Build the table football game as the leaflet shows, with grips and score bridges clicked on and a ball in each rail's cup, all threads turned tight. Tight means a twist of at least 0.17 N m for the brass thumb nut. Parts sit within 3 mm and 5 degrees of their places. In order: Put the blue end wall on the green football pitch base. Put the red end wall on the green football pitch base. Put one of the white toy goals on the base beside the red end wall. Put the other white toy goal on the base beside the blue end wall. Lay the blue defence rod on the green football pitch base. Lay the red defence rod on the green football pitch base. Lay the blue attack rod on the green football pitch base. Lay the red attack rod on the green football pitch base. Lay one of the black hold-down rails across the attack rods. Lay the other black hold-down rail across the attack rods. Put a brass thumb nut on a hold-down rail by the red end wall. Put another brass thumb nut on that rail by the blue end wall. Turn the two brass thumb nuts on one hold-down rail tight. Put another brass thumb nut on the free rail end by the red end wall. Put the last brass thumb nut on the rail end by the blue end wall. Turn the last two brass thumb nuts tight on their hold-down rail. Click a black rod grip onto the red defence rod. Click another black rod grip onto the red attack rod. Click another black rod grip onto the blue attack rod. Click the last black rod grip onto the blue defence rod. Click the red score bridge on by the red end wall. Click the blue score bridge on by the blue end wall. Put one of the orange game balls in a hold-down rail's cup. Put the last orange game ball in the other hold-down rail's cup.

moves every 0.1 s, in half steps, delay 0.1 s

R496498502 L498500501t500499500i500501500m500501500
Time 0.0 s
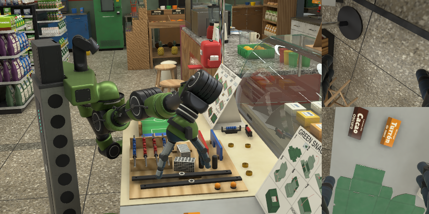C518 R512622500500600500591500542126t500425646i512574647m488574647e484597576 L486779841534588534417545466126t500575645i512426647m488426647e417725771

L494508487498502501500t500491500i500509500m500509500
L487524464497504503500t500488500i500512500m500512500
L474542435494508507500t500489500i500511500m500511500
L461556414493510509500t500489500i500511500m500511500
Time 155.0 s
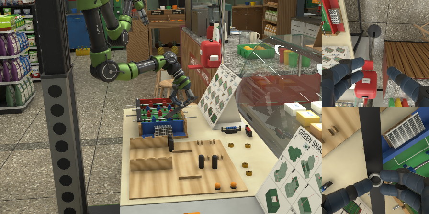C518 R521646721500600499408501539010t500487628i512515631m488513631e435588677 L473560896535594500498501600035t500527645i512474647m488474646e434574827

R498512658502460499500
R498516651500460500500
R496520641500460500500
R496524622502464499500
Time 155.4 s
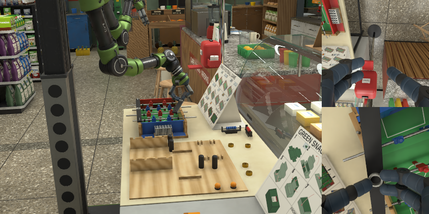C518 R521649749500600499401500515010t500487628i512515631m488513631e444585690 L473560896535594500498501600035t500527645i512474647m488474646e434574827

R498526601503468501500
R499528572503476501500
R499526548502482499500
R498518525
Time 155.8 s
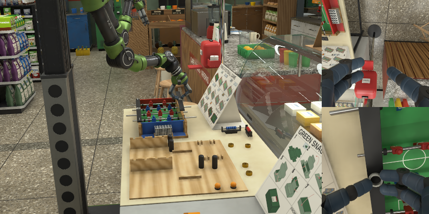C518 R520654769500600498400500495010t500487628i512515631m488513631e450579702 L473560896535594500498501600035t500527645i512474647m488474646e434574827

hold
hold
hold
hold
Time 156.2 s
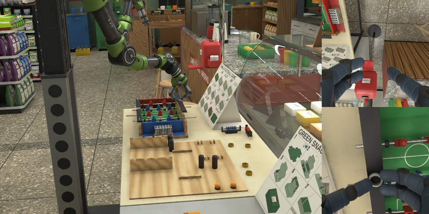C518 R520656772500600499400500491010t500487628i512515631m488513631e451578704 L473560896535594500498501600035t500527645i512474647m488474646e434574827

Rt500509495m500491494
hold
R499496498
hold
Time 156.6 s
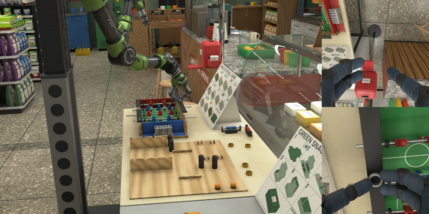C518 R520656772500600499400500491010t500487628i512514631m488513631e451578704 L473560896535594500498501600035t500527645i512474647m488474646e434574827

R498494496
R498496496
hold
hold
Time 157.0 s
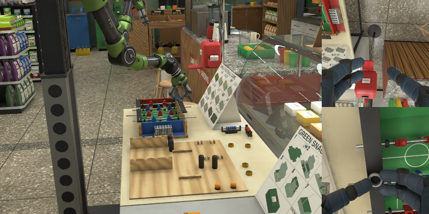C518 R520656772500600499400500491009t500487628i512514630m488513631e451578704 L473560896535594500498501600035t500527645i512474647m488474646e434574827

hold
hold
R497500499
R497504499501498497500
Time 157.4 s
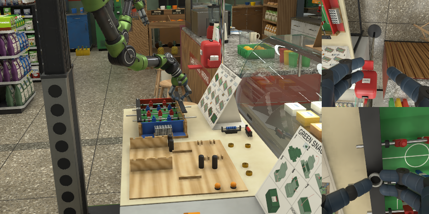C518 R520656772500600499400500491009t500487628i512514630m488513631e451578704 L473560896535594500498501600035t500527645i512474647m488474646e434574827

R499506498500498496500
R498508496502500495500
R498510496502500495500
R497510497502500495500
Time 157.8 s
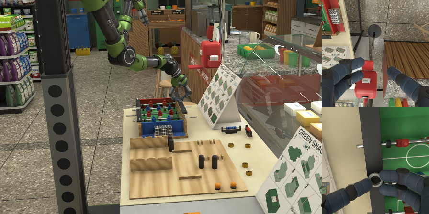C518 R520657772502600499400502491009t500487628i512514630m488513631e451578704 L473560896535594500498501600035t500527645i512474647m488474646e434574827

R497510497500498496500
R497510497
R498510496499500498500
R499508498
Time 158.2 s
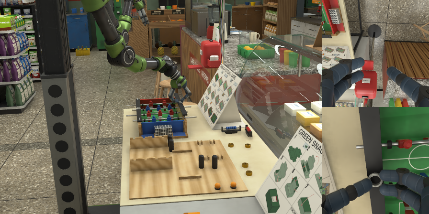C518 R520659772505600500401505490009t500487628i512514630m488513631e450579704 L473560896535594500498501600035t500527645i512474647m488474646e434574827

R499510498
R497510499
R499510498
R499508498
